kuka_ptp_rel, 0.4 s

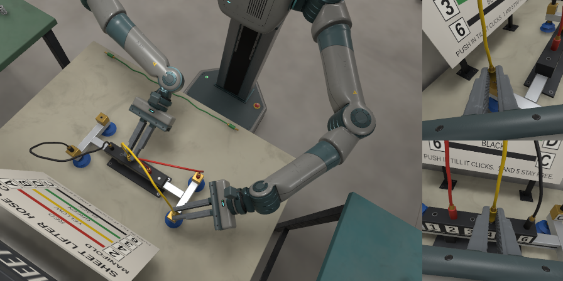R joints 94 18 -105 99 27 -74 98, 806 -20 136, 88 1 -48, 1 -100 0, 12. L joints 83 40 -88 66 129 -34 -51, 878 197 133, 55 -69 -48, -78 -62 -1, 12. Torso joints 714. Base. Camera 962 257 949, -38 -11 -92, -51 85 11

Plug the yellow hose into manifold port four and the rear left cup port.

R: PTP_REL {A1 -1.56, A2 -0.37, A3 -0.05, A4 -1.52, A5 -0.33, A6 0.97, A7 -0.29}
R: GRIP(0.0)
L: PTP_REL {A1 -1.39, A2 -0.99, A3 0.41, A4 -1.80, A5 -0.61, A6 -0.33, A7 -0.97}
L: GRIP(0.4)
